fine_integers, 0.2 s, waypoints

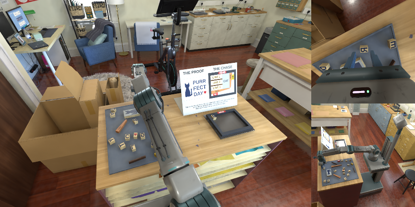R 775 1 71, -1 0 -100, -37 -93 1, 44. Base. Camera 4 126 720, 72 -21 -67, -29 -96 0
77515,101,7139,30807,-5848,-199,4399,0,0,0

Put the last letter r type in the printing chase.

77769,109,7117,30854,-5842,-130,4399,-2,0,2
